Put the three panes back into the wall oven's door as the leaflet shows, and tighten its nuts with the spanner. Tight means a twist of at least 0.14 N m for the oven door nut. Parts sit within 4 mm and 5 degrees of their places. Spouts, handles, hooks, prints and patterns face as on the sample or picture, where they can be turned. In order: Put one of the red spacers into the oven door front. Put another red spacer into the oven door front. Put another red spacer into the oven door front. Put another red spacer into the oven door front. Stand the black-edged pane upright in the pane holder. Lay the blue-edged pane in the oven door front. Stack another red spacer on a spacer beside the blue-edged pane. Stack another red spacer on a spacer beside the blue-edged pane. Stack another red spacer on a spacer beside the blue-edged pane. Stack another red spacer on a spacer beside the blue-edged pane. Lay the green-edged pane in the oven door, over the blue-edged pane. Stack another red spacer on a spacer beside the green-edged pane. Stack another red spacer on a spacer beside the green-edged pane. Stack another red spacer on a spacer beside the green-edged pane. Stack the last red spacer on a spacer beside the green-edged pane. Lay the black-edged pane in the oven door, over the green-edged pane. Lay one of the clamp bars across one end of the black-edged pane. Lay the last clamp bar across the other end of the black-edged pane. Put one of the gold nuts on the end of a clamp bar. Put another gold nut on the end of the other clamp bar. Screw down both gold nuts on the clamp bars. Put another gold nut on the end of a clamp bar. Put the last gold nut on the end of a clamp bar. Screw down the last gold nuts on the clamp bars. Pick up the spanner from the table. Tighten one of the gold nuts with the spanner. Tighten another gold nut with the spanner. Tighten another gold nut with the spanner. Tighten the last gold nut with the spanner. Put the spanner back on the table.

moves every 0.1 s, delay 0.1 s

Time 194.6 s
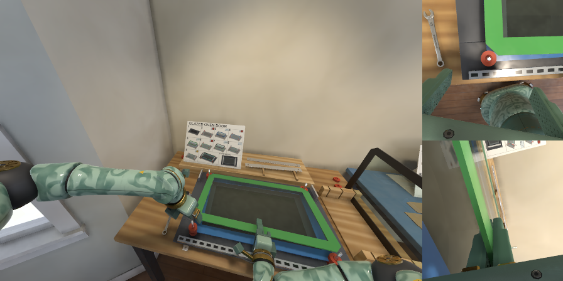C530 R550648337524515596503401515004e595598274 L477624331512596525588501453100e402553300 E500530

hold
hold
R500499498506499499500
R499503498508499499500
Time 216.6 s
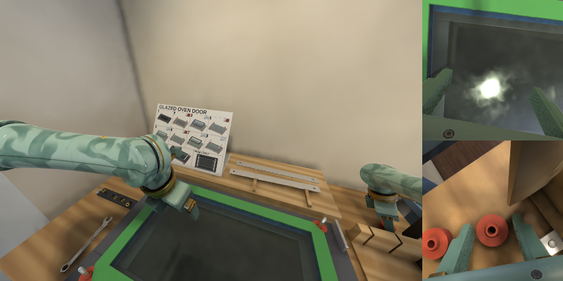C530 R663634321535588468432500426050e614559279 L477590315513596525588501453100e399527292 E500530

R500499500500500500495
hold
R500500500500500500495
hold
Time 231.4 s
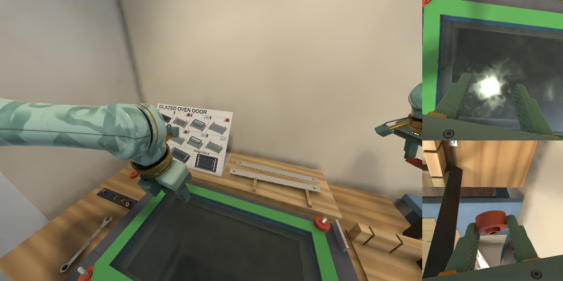C530 R652566331540592498508498600036e626533262 L477576315513596525588500453055e399519289 E500530

R460492493500500519500
R462493493501500518500
R466493493501501516500
R475495495500501512500
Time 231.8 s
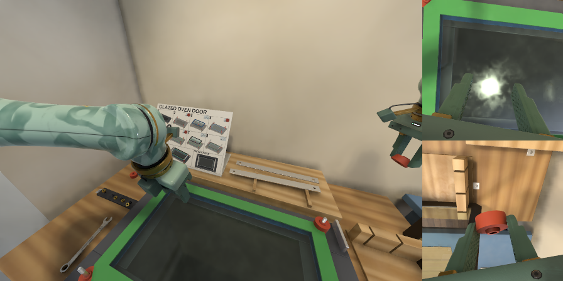C530 R635563328513599500508499600036e627530259 L477576314513596525588500453050e399519289 E500530

R483497497500500509500
R490499499
hold
R499499499
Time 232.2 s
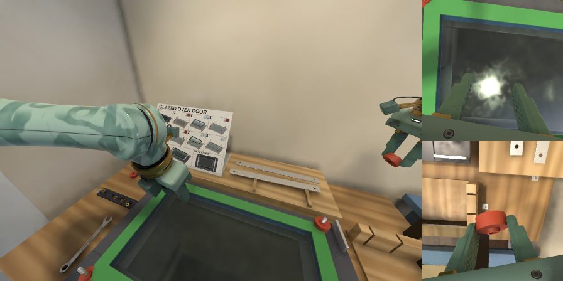C530 R627561327500600501508499600036e627530258 L477576314513596525588500453050e399519289 E500530

hold
hold
B500505496
B500512489
B500521480
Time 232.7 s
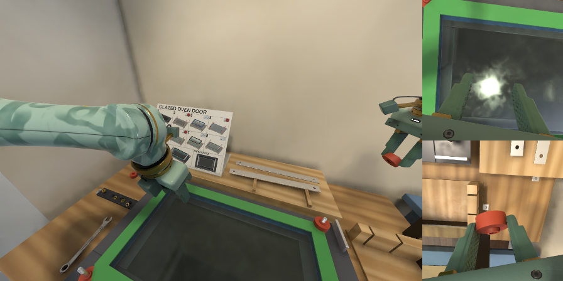C530 R626561327500600501508499600036e627530258 L477576314513596525588500453050e398519289 E500530

B500529473
B501537465
B502544459
B502550453
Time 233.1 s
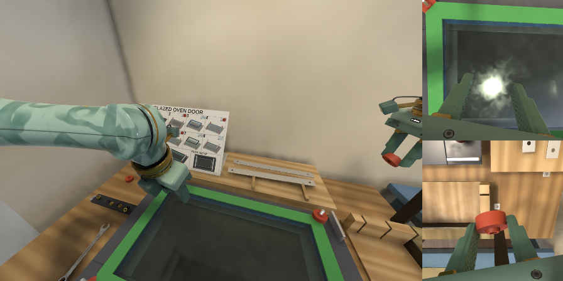C530 R626561327500600501508499600036e627530259 L477576314513596525588500453050e399519289 E500530

B502555449
B502559445
B503563441
B503565439
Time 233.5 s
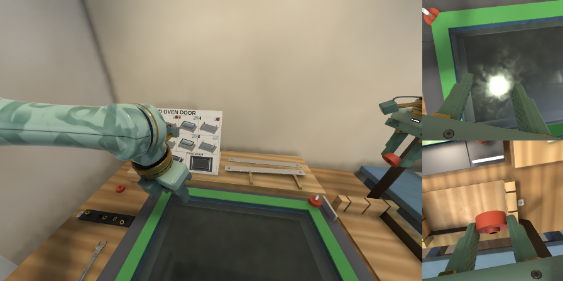C530 R626561327500600501508499600036e627530259 L477576314513596525588500453050e399519289 E500530

B503565440
B503566439
B503563441
B503560443
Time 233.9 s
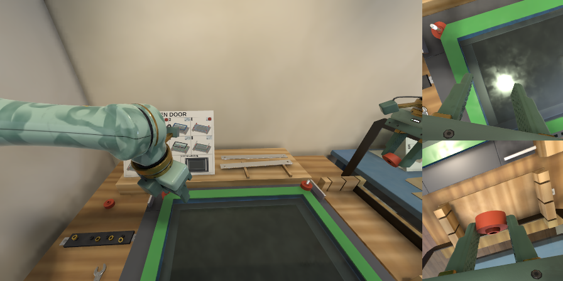C530 R626561327500600501508499600036e628530258 L477576314513596525588500453050e399519289 E500530

B503555448
B502552452
B501546457
B501538464
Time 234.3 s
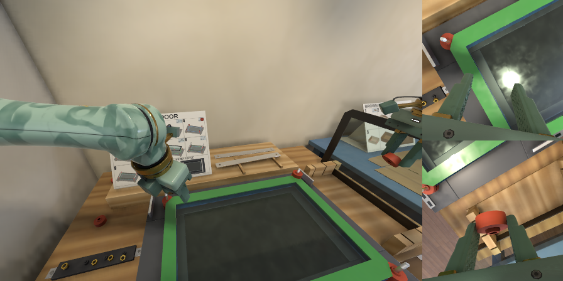C530 R626561327500600501508499600036e627530258 L477576314513596525588500453050e399519289 E500530

B501531471
B500524478
B500515486
B500506494
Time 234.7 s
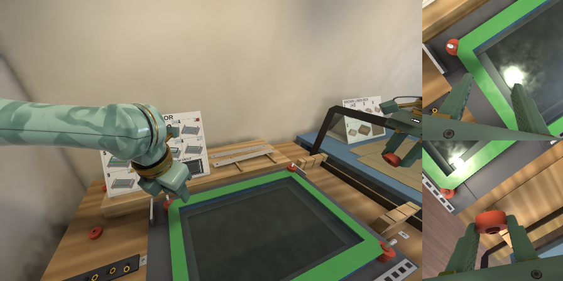C530 R626561327500600501508499600036e628530258 L477576314513596525588500453050e399519289 E500530

hold
R502501500
hold
hold
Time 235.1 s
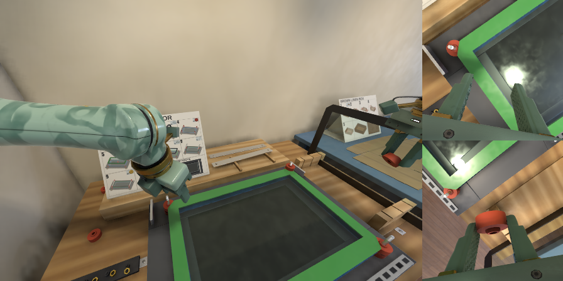C530 R626561327500600501508499600036e627530258 L477576314513596525588500453050e398519289 E500530

hold
hold
L500502499498498500500
L499505499496495500500
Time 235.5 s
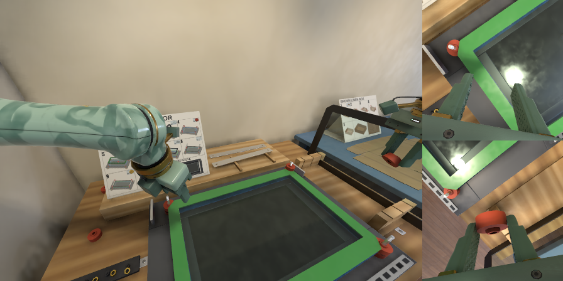C530 R627561327500600501508499600036e627530258 L477576314513596525588500453050e399519289 E500530

L499509499494492500500
L498513499492489501500
L498515498490487501500
L499515499489486501500
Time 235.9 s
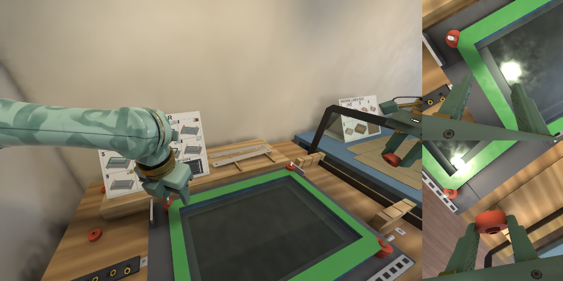C530 R627561327500600501508499600036e627530258 L477580314510598517593497464050e401519290 E500530

L499515499489486500500
L498515498489486500500
L498515497488486501500
L499515498489486501500
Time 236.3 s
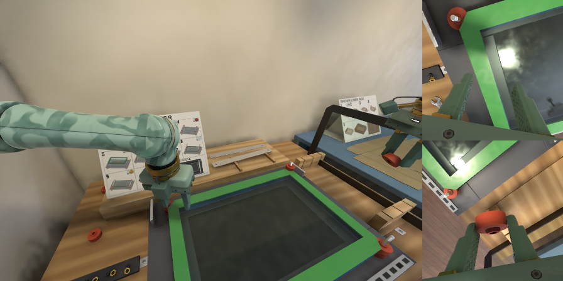C530 R627561327500600501508499600036e627530258 L476587314507600502599493486050e404522293 E500530

L500515498489486500500
L500515498489486500500
L499515498489486501500
L499515498489486501500
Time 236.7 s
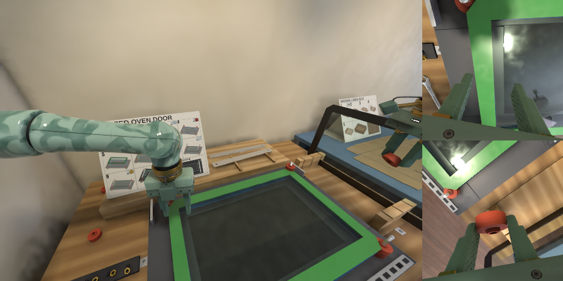C530 R627561327500600501508499600036e628530258 L476594313507599486599494509050e406525295 E500530

L498513500490486501500
L497511501491486501500
L492507505492485501500
L486503510494484502500
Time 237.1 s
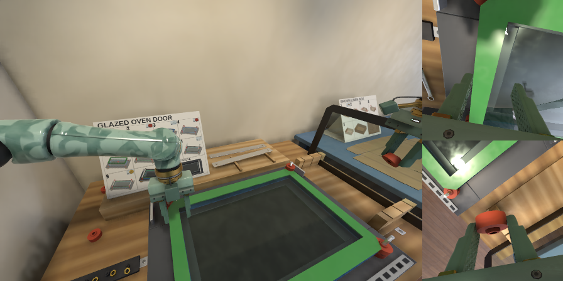C530 R627561327500600501508499600036e627530258 L475601313510595472595499531050e407529297 E500530

L480497515497484503500
L475492520498483503500
L472488523500483504500
L469486525501483505500
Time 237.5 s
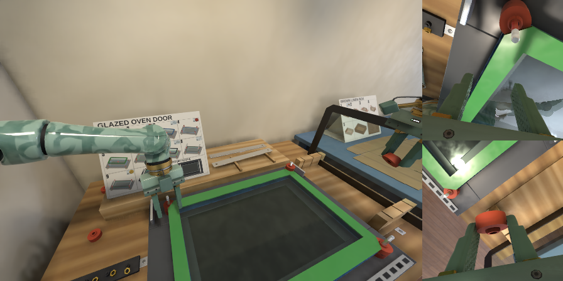C530 R627561327500600501508499600036e627530258 L467600320515594469584505554050e403529295 E500530

L468485525501483505500
L467486525501483505500e491500495
L468486526501483505500e491503495
L468486526501483505500
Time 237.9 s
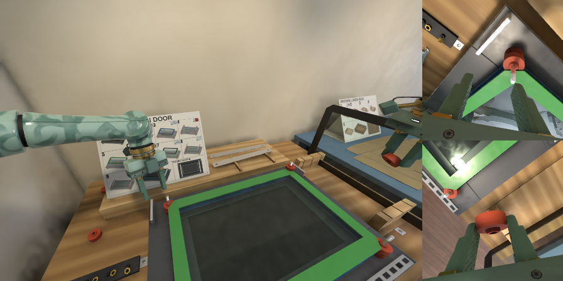C530 R627561327500600501508499600036e627530258 L452594331516595474566510574050e398526292 E500530

L468485526501483505500e497500498
L468485525501483505500e498500498
L467486524501482505500e499501499
L467486521501483505500e500501500
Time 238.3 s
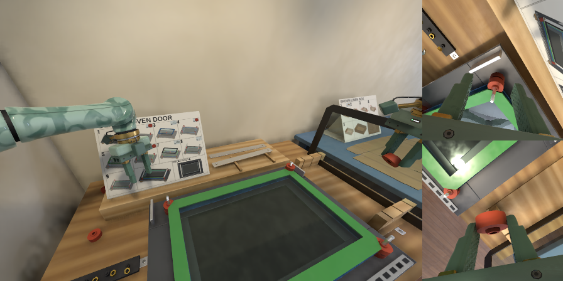C530 R627561327500600501508499600036e627530258 L438587343515596479543513589050e397526290 E500530

L464488516501483506500e499499500
L462488511501483506500
L459489503500483505500
L457490496499483505500
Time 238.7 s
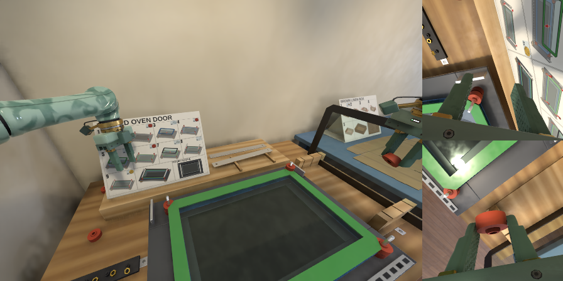C530 R627561327500600501508499600036e627530258 L422582350513598483516515598050e396526290 E500530

L455491492499483505500
L454491490499483505500
L453492489499483505500
L454492489499483505500e486501488
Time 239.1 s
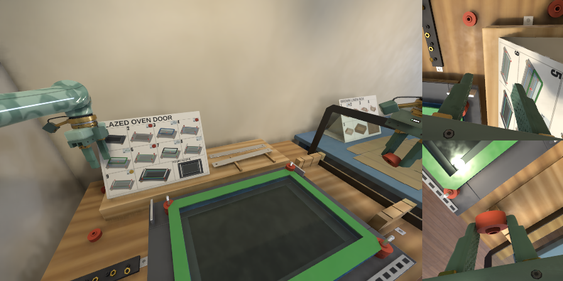C530 R627561327500600501508499600036e628530258 L402578348510598485489516598050e389524284 E500530

L453492489499482506500e487503488
L455492490499483505500
L460496493500484504500
L465501496501483504500
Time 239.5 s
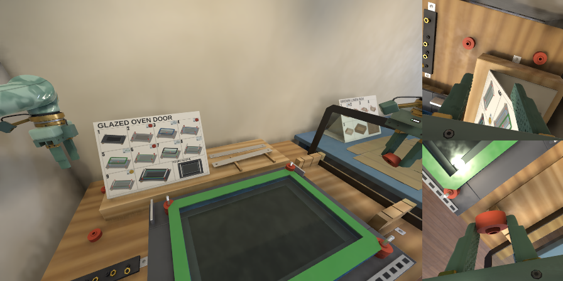C530 R627561327500600501508499600036e628530258 L381575344507599486462516591050e384525279 E500530

L475510503502483502500
L484518509504484501500
L494526516506484500500
L501531521508485499500
